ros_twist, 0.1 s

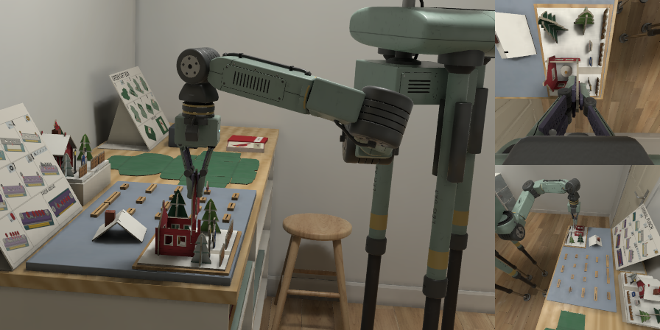R 648 91 159, 0 -1 -100, -93 37 0, 3. Base. Camera 958 1400 516, -30 -93 -22, -96 29 5

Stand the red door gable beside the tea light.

twist: {linear: {x: 0.002, y: -0.002, z: -0.007}, angular: {x: 0.00, y: 0.00, z: 0.00}}
gripper: {position: 0.000}
cmd_vel: {linear: {x: 0.000, y: 0.000}, angular: {z: 0.00}}
